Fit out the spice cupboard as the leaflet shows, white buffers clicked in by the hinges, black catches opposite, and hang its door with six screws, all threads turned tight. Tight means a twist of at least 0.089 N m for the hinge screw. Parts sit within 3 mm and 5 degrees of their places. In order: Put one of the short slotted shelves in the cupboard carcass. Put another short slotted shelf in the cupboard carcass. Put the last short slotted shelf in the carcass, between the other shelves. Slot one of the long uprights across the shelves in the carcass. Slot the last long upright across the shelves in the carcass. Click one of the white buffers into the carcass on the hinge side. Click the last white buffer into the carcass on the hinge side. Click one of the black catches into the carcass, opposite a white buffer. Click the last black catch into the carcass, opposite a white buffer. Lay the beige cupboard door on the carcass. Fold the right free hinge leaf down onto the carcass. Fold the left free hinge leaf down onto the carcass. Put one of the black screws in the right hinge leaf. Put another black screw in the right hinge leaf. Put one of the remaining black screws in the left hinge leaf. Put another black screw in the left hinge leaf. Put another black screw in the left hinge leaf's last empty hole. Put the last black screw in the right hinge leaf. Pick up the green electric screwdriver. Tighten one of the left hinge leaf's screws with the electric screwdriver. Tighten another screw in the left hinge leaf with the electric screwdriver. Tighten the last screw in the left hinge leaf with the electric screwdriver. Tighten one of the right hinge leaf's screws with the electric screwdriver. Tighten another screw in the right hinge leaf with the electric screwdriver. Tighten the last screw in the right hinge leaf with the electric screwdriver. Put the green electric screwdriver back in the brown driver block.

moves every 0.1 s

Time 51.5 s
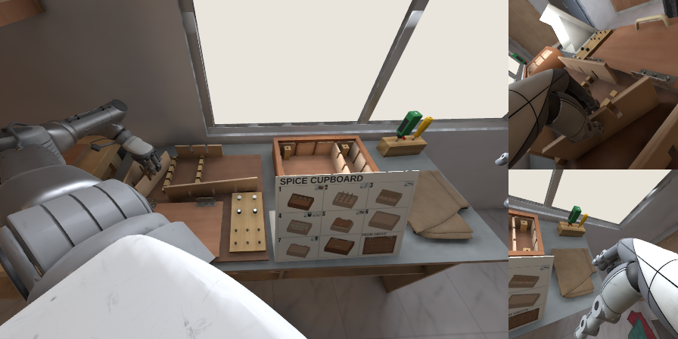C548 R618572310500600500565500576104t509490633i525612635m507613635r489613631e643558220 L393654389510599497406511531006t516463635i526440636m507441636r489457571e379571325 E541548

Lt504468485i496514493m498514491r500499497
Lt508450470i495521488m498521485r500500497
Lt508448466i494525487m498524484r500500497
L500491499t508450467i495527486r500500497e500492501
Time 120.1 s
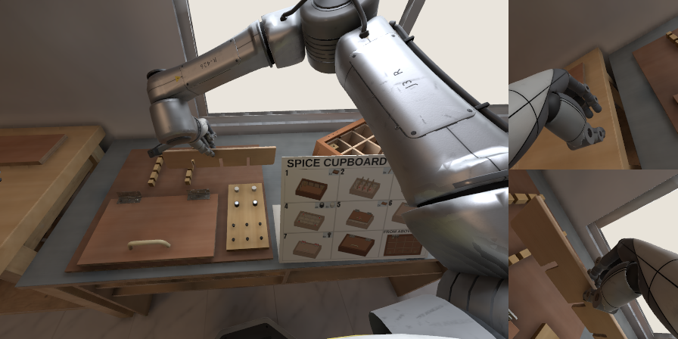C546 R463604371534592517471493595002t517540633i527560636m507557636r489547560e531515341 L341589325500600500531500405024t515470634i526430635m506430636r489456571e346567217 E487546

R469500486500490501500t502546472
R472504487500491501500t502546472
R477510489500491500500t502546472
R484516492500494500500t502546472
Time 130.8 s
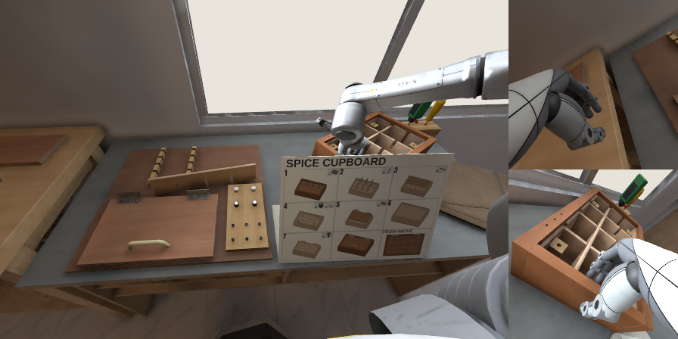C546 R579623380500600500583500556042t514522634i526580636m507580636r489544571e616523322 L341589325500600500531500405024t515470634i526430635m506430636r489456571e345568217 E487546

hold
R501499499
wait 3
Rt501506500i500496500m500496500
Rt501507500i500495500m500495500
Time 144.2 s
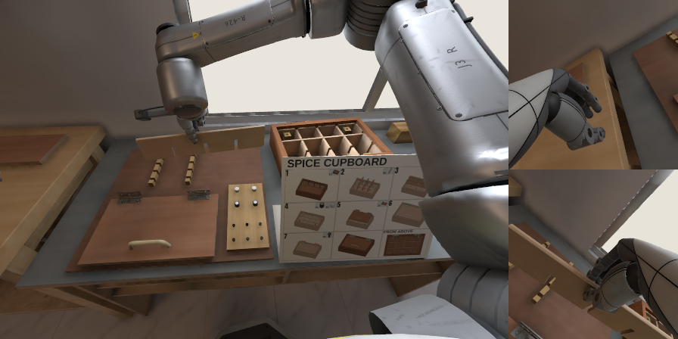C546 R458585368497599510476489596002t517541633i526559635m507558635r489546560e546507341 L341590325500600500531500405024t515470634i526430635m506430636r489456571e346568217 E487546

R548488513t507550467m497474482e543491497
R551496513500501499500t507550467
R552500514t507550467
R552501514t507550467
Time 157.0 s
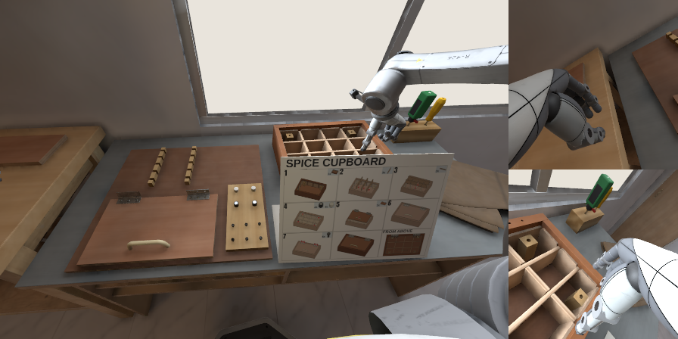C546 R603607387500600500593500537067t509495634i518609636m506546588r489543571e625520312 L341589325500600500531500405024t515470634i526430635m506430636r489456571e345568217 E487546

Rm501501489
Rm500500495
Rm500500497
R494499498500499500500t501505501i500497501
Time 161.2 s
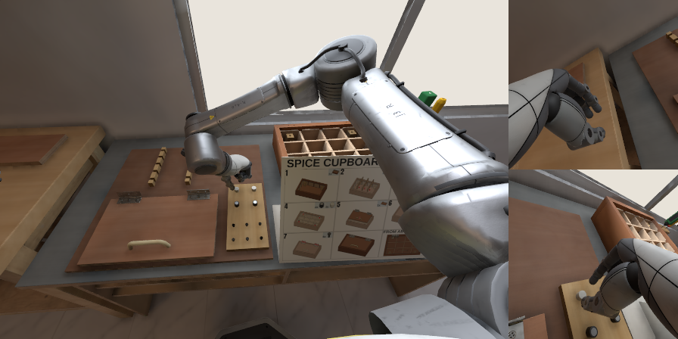C546 R484628359500600499564500577012t515530634i517571635m507547580r489544571e543536348 L341589325500600500531500405024t515470634i526430635m506430636r489456571e346567217 E487546

R501519499
R501517499
R501510499
hold
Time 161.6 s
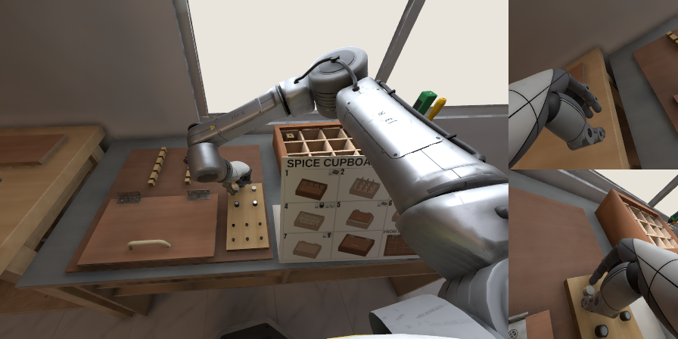C546 R484634359500600500564500577012t515530634i517571635m507547580r489544571e541540348 L341589325500600500531500405024t515470634i526430635m506430636r489456571e346567217 E487546

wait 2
Rt501505500i500497500
Rt501506500i500496500
Rt501506500i500495500
Rt501505500i500495500
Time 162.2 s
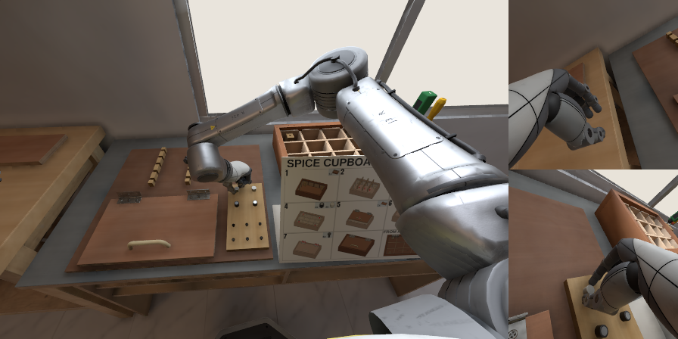C546 R484634359500600500564500577005t516535635i517567636m507547580r489544571e541540348 L341590325500600500531500405024t515470634i526430635m506430636r489456571e346567217 E487546

Rt501505500i500495500
Rt500501500i500499500
Rt501505498i501495498m500500499
Rt501510497i502491497m500500497r500500497
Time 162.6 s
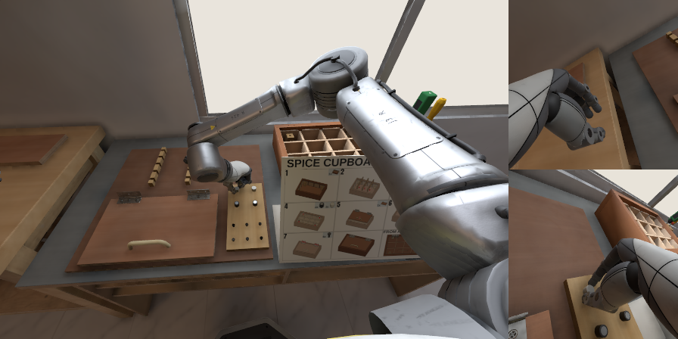C546 R484634359500600500564500577004t516536635i517565636m507547580r489544571e541540348 L341589325500600500531500405024t515470634i526430635m506430636r489456571e346567217 E487546

Rt501512496i502489496m500500496
Rt501512496r500500497
R502493500t501512496i501489496m500500497r500500497
R503481502t501512497i501489497m500500497r500500497
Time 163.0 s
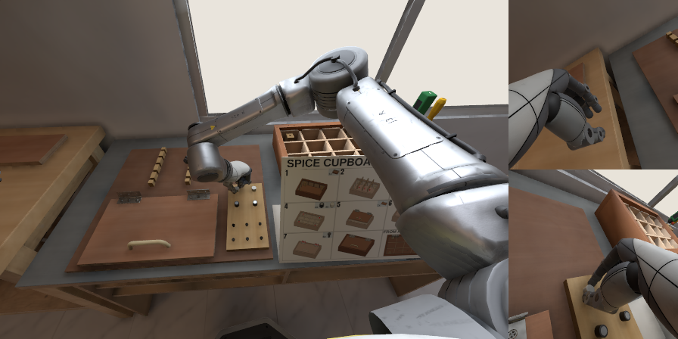C546 R484633359500600500564500577002t516538634i517564635m507547576r489544567e542540348 L341590325500600500531500405024t515470634i526430635m506430636r489456571e346567217 E487546

R510472509501503500500t501512497m500500497r500500497
R519470520501508500500t501512497m500500497r500501497
R527473531500511500500t501512496m500500497r500501497
R532478537500513500500t501512496m500500497r500501497
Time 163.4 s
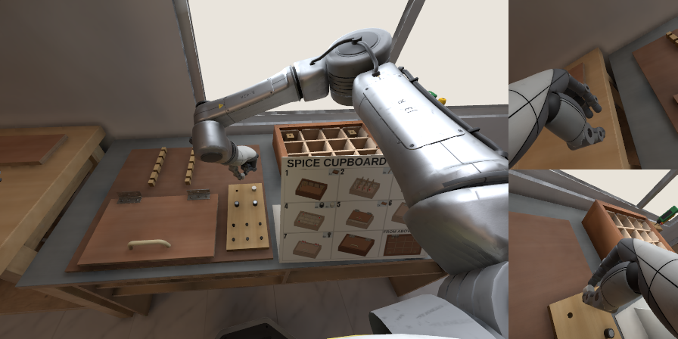C546 R491622367500600500570500571002t516538635i517564636m507547572r489545563e549533348 L341589325500600500531500405024t515470634i526430635m506430636r489456571e346567217 E487546

R534482539500514500500t501512496m500500497
R535483540500515500500t501511496m500500497r500501498
R535483540500515500500t501511496m500501497
R536483541500515500500t501511496r500502499
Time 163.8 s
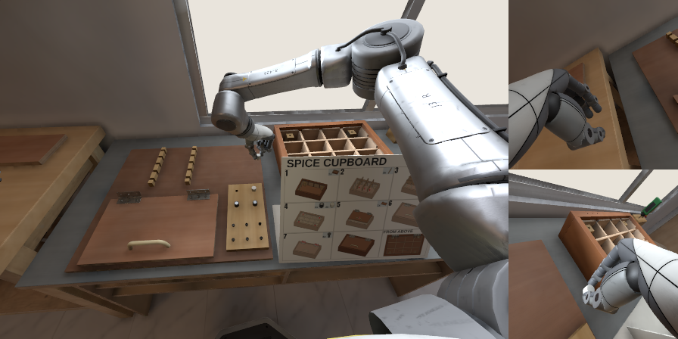C546 R504615383500600500584500555002t516538634i517565636m507548569r489546561e559530348 L341589325500600500531500405024t515470634i526430635m506430636r489456571e346567217 E487546

R536483541501514500500t501511497
R536484540501514500500t501511497
R535485539501514500500t501511497
R534487539501514500500t501512497
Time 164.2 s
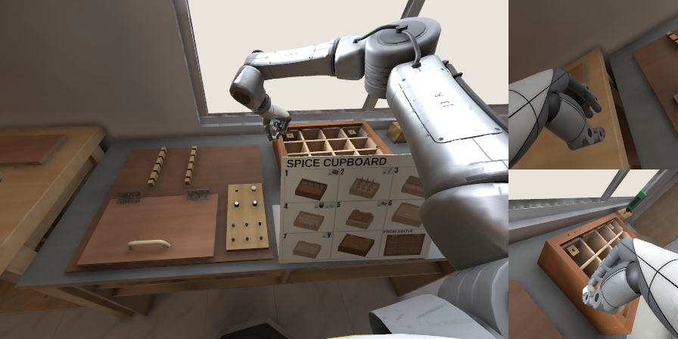C546 R519608401500600499593500536003t516538634i517564636m507548568r489547560e564529347 L341589325500600500531500405024t515470634i526430635m506430636r489456571e346567217 E487546

R532490538501514500500t501512496
R532494536501513500500t501512496
R530501534501512500500t501511496
R527510531501511499500t500511497i502488496
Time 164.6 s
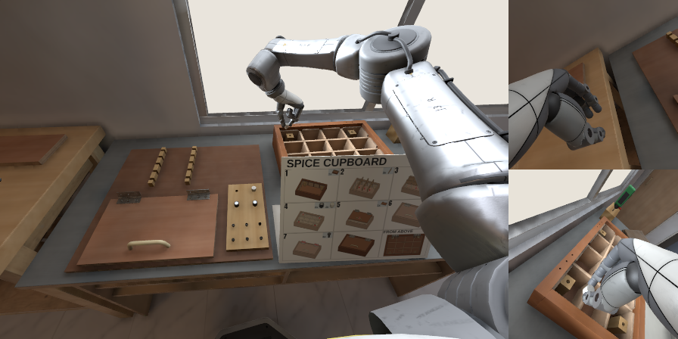C546 R532606416499600499598501518003t516538634i517565636m507548568r489547560e562533348 L341589325500600500531500405024t515470634i526430635m506430636r489456571e346567217 E487546

R520518523501508499500t500511497
R511522512501504500500t500511497
R505519503t501512496i502489496
R502509499501500500500t501512496
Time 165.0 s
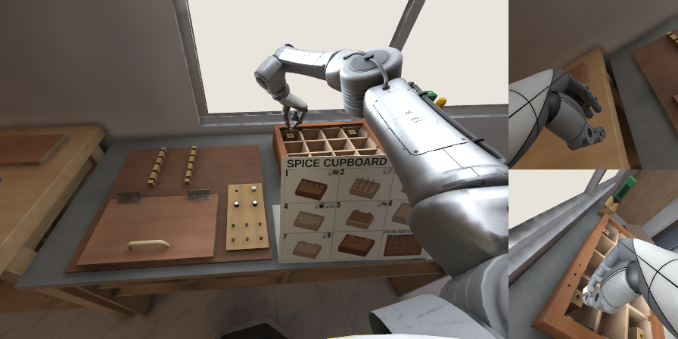C546 R537614423499600499600501510003t516537634i517564635m507548568r489547560e557541349 L341590325500600500531500405024t515470634i526430635m506430636r489456571e346567216 E487546

Rt501512496
R500499499t501511496
Rt501511496
Rt501511497
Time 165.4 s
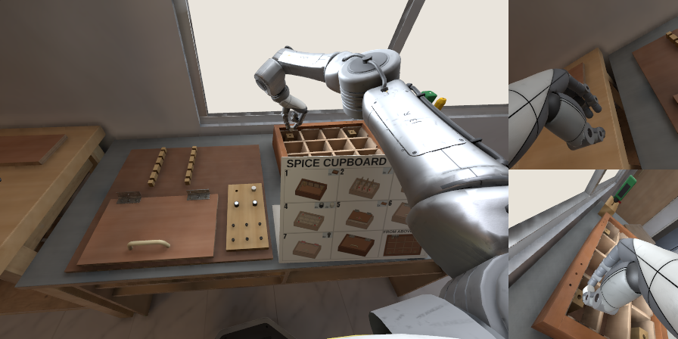C546 R537615423500600500600500510003t516538634i517564635m507548568r489547560e556541349 L341589325500600500531500405024t515470634i526430635m506430636r489456571e346567216 E487546

R501502498t501511497
R500506498t501512497
R500509498t501512497
R500510499t501512497
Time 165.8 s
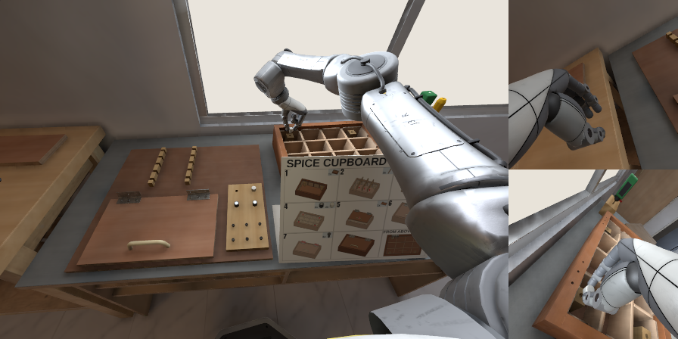C546 R537617423500600500600500510003t516537634i517564635m507548568r489547560e556543349 L341589325500600500531500405024t515470634i526430635m506430636r489456571e346567216 E487546

R500510499t501512496
R501509499t501512496
R501506499t501512496
Rt501511497
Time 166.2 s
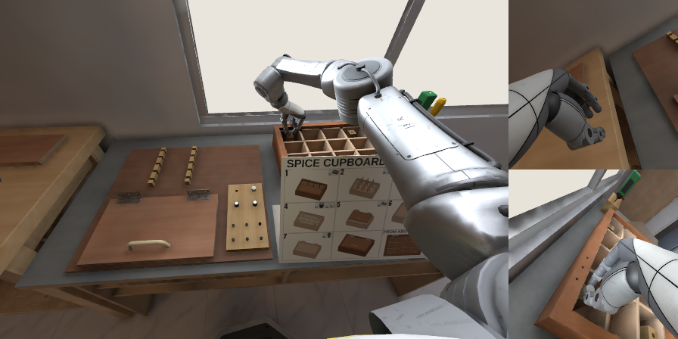C546 R537621423500600500599500510003t516538634i517565635m507548568r489547560e555545349 L341589325500600500531500405024t515470634i526430635m506430636r489456571e346567217 E487546

Rt501511497
Rt501511497
Rt501511496
Rt501511496
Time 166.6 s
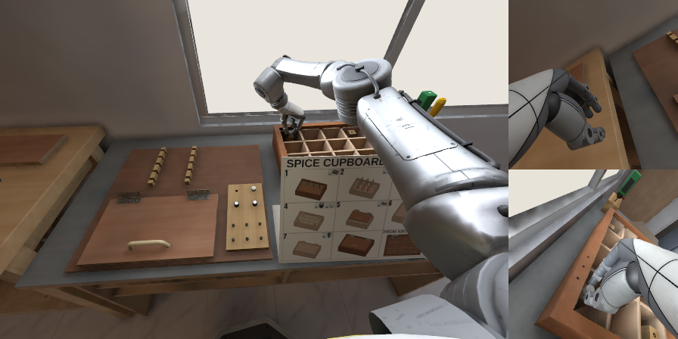C546 R536621423500600500599500510003t516538634i517564635m507548568r489547560e555545349 L341589325500600500531500405024t515470634i526430635m506430636r489456571e346567216 E487546

Rt501511496
R501499498t501511497
Rt501511497
R501499498t501511497
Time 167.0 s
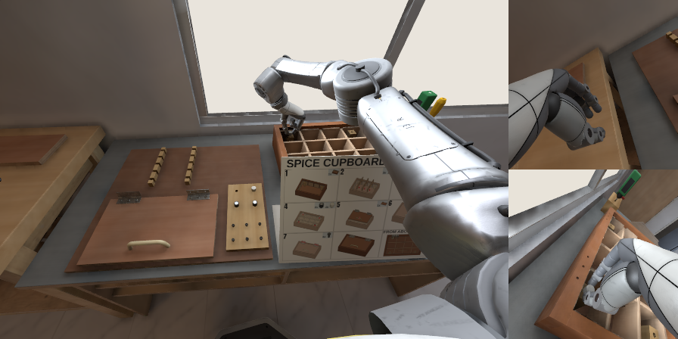C546 R536621423500600500599500510003t516538634i517564635m507548568r489547560e555545349 L341589325500600500531500405024t515470634i526430635m506430636r489456571e346567216 E487546

Rt501511497
Rt501511497
Rt501513496i502487496
R501501499t501514495i502486495
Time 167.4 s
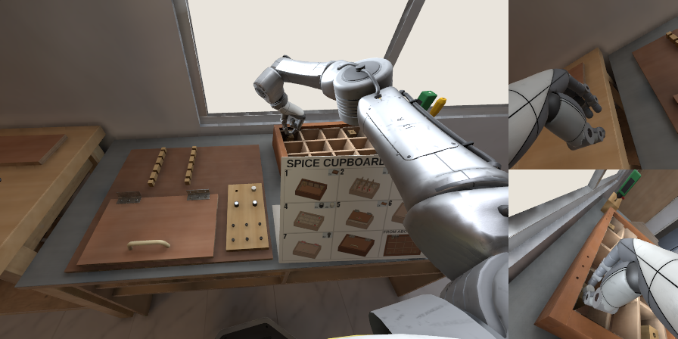C546 R536621423500600500600500510003t516538634i517564635m507548568r489547560e555545349 L341589325500600500531500405024t515470634i526430635m506430636r489456571e346567216 E487546

R501503499t501514495
R501505498t501514496
R501505499t501513496
R501505499t501514496
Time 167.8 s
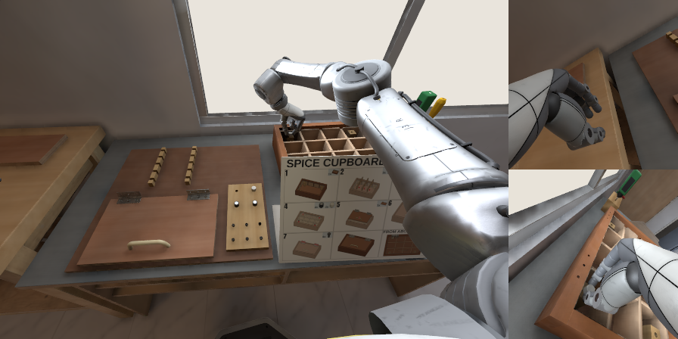C546 R536622423500600500600500510002t516538634i517564635m507548568r489547560e555546349 L341589325500600500531500405024t515470634i526430635m506430636r489456571e346568217 E487546

R501505499t501514495
R501504499t501514495
R501501499t501514496
R501498499t501514496
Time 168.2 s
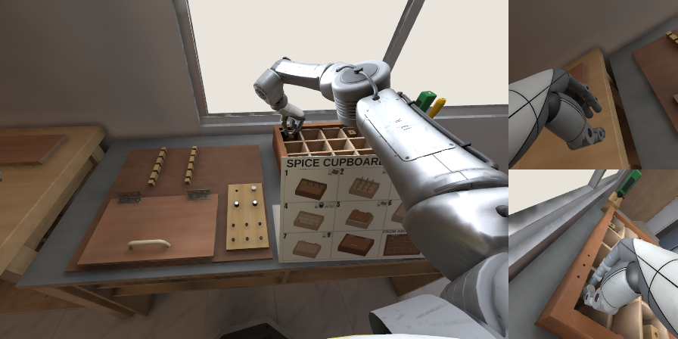C546 R537622423500600500600500510002t516538634i517564635m507548568r489547560e555546349 L341590325500600500531500405024t515470634i526430635m506430636r489456571e346568217 E487546

R501496499t501514496
R501496499t501514495
Rt501514495
Rt501514495
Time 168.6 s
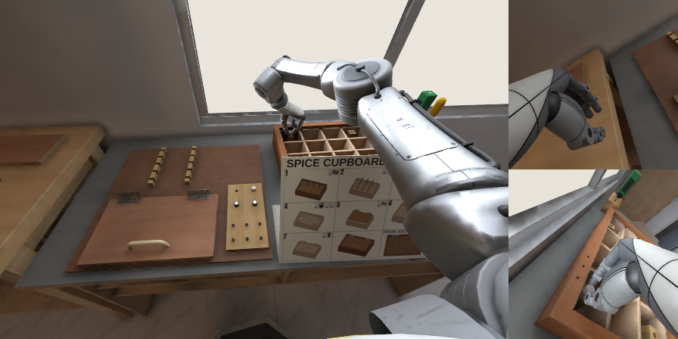C546 R536621423500600500599500510002t516538634i517564635m507548568r489547560e555545349 L341589325500600500531500405024t515470634i526430635m506430636r489456571e346567216 E487546

Rt500514495
R501499498t501511497i502489497
Rt500504499i500496499
Rt500499500i500500499
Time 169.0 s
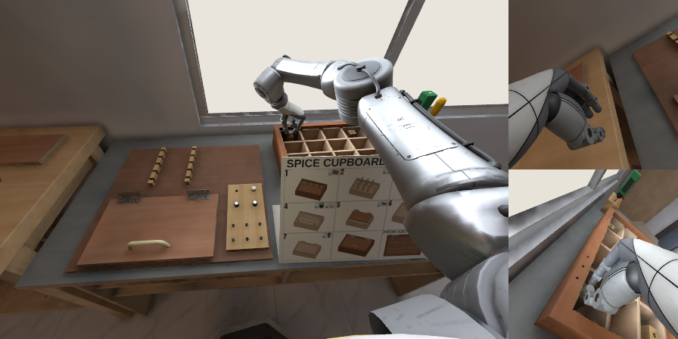C546 R536621423500600500600500510003t516538634i517565635m507548568r489547560e555545349 L341589325500600500531500405024t515470634i526430635m506430636r489456571e346567216 E487546

Ri500500499
Rt500499500i500501500
hold
Rt500498500i500502500
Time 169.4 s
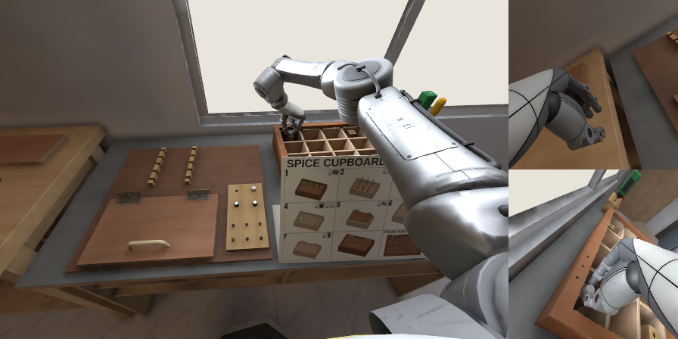C546 R536621423500600500599500510006t516536634i517567635m507548568r489547560e555545349 L341589325500600500531500405024t515470634i526430635m506430636r489456571e346567216 E487546

Ri500502500
Ri500501500
Rt500498500m500500502r500498504
R501498499m500499508r500499505
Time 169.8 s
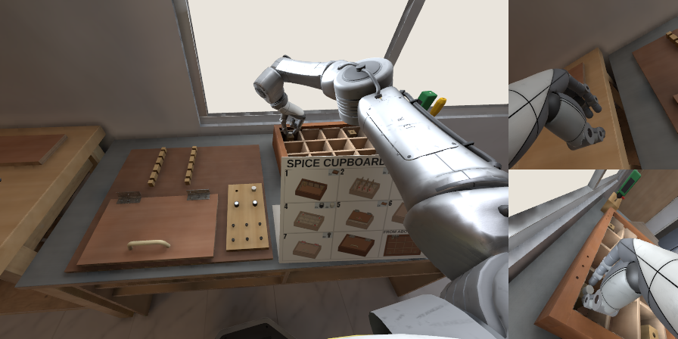C546 R536621423500600500599500510008t516534634i517568635m507548568r489547561e555545349 L341589325500600500531500405024t515470634i526430635m506430636r489456571e346567216 E487546

R502493499m500499506r500499506
R503488498m500497506r500499506
R503490498i499500500m500498504
Rm500499504r500498504
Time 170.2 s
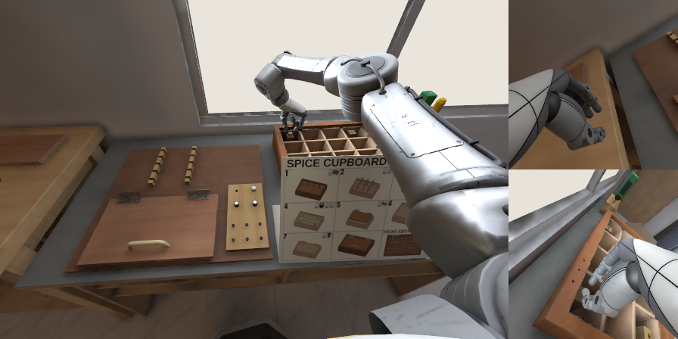C546 R537618422500600500600500510008t516533634i517568635m507545576r489545569e556543349 L341589325500600500531500405024t515470634i526430635m506430636r489456571e346567216 E487546

hold
hold
Rm499501501
Rt500502500i500498500m499502502
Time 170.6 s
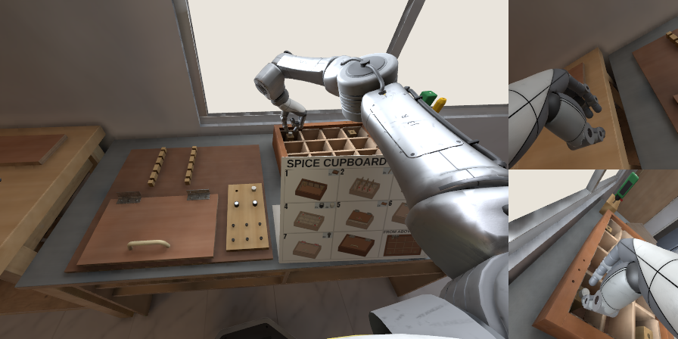C546 R537618422500600500600500510008t516533634i516569635m507546579r489543571e556543349 L341589325500600500531500405024t515470634i526430635m506430636r489456571e346567216 E487546

Rt501505500i501495500
Rm500501501
Rt501505500i501495500
Rt501504500i500495500
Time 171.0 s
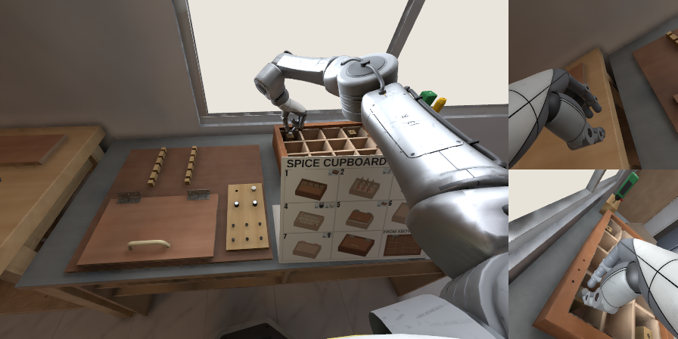C546 R537618422500600500600500510001t517538634i517563636m507547580r489543571e556543349 L341589325500600500531500405024t515470634i526430635m506430636r489456571e346567216 E487546

Rt501504500i500495500
Rt500504500i500495500
Rt501504500i501495500
Rt501504500
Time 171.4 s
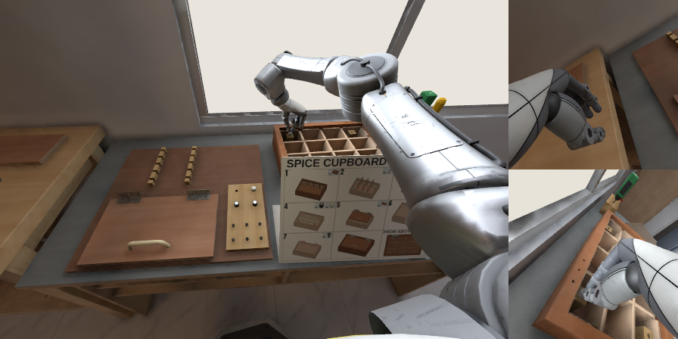C546 R537618422500600500600500510000t517543634i518558636m507547580r489543571e556543349 L341589325500600500531500405024t515470634i526430635m506430636r489456571e346567216 E487546

R501502499t500501499
R501506499t501509497i502490496m500500499r500500499
R501508498t502516494i503482493m500500496r500500497
R501509498t502517494i503482493
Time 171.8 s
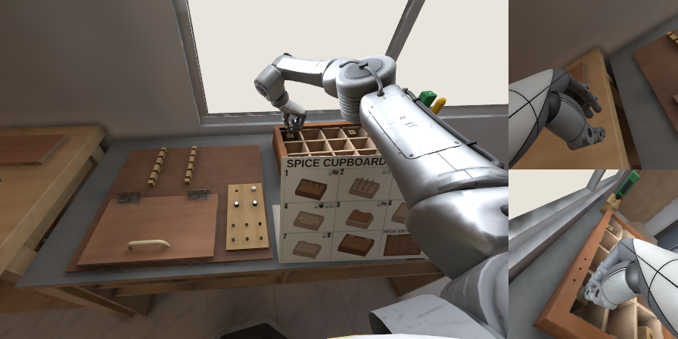C546 R537619423500600500600500510000t518544634i520555636m507547578r489543569e556544349 L341589325500600500531500405024t515470634i526430635m506430636r489456571e346568217 E487546

R501512499t502521491i503478490m500500497r500500497
R501515499t502521491m500500497r500500497
R501515499t502521491m500500497r500500497
Rt502521492m500500497r500501497
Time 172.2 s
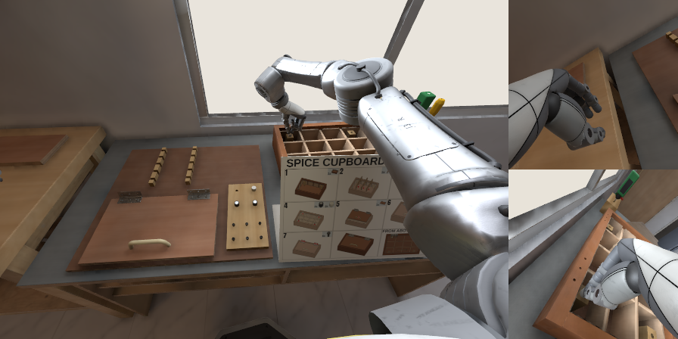C546 R537620424500600501600500510000t518545634i518555635m507547574r489543565e555545350 L341590326500600500531500405024t515470634i526430635m506430636r489456571e346568218 E487546

R501510499t502521492m500500497r500501497
R501505499t502521492m500500497r500501497
R501500499t502520491m500500497r500501497
R501496499t502520491m500500497
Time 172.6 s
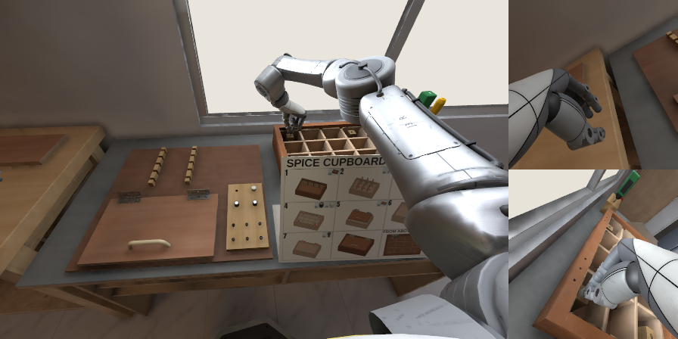C546 R537619423500600500600500510000t518545634i518555635m507547570r489545561e556544349 L341590326500600500531500405024t515470634i526430635m506430636r489456571e346568217 E487546

R501495499t502521491m500501497r500501498
Rt502521491r500502499
Rt502521492
R501499498t502521492
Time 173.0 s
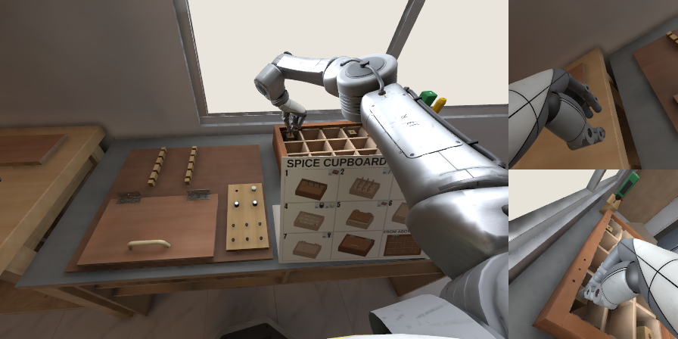C546 R537618423500600500599500510000t518545634i518555635m507548568r489547560e556543349 L341589325500600500531500405024t515470634i526430635m506430636r489456571e346567216 E487546

Rt502521492
Rt502521491
Rt502521491
R502500498t502521491
Rt502512495i502487495m500501498r500501498
Rt501503499i501496499
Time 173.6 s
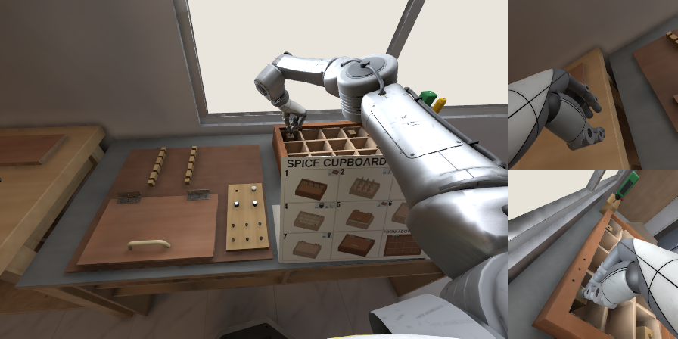C546 R537619422500600500599500510000t518544634i518555635m507549567r489547560e556543349 L341589325500600500531500405024t515470634i526430635m506430636r489456571e346567216 E487546

Rt501502499i501498499m500500501r500499501
Rm500499504r500498503
Rt500501498i500499499m500499505r500498504
Rt500496499i499507501m500499506r500499505
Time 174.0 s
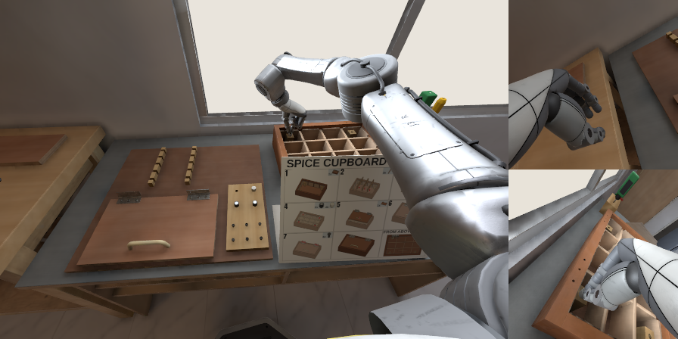C546 R537619422500600500600500510000t517541634i519554635m507548570r489546562e556544349 L341589325500600500531500405024t515470634i526430635m506430636r489456571e346567216 E487546

Rt498490499i498516501m500498508r500499506
Rt498489500i497521502m500499508r500499506
Ri499513499m500500506r500499506
Rt499497500i499505499r500499504
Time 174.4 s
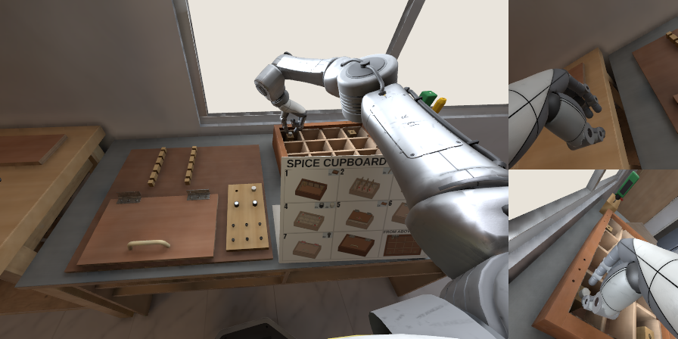C546 R537619422500600500600500510012t515531634i516571637m507547579r489544569e556544349 L341589325500600500531500405024t515470634i526430635m506430636r489456571e346567216 E487546

hold
hold
R501501499
R501505499
R501508499t500501500
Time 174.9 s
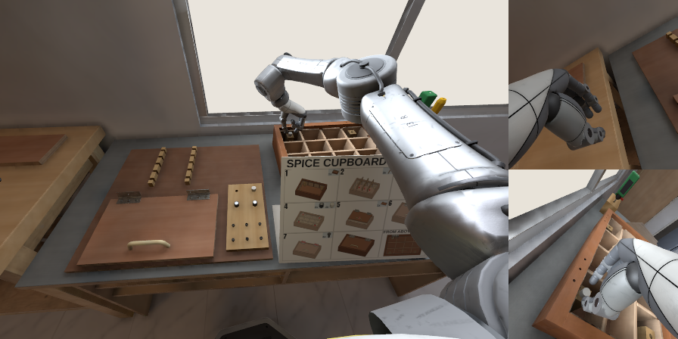C546 R537620422500600500600500510013t515530634i516571636m507547580r489544571e556544349 L341589325500600500531500405024t515470634i526430635m506430636r489456571e346567216 E487546

R501509499
R501506499
hold
hold
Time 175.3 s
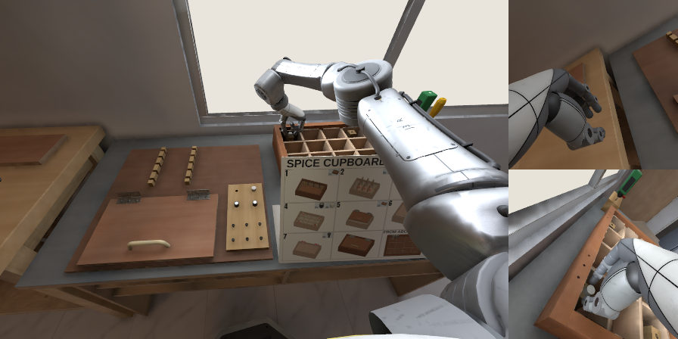C546 R537622423500600500599500510012t515531634i516571636m507547580r489544571e555546349 L341589325500600500531500405024t515470634i526430635m506430636r489456571e346567216 E487546

hold
Rt500500501
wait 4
Rt501504500i500498500
Rt501506500i500496500
R501498499
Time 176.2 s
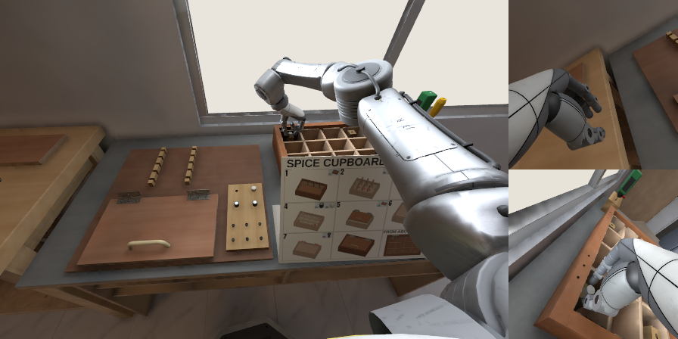C546 R537622423500600500599500510008t516534635i516569636m507547580r489544571e555546349 L341589325500600500531500405024t515470634i526430635m506430636r489456571e346567216 E487546

Rt501505500i501496500
Rt500500499i501496500
Ri501496500
Ri500495500
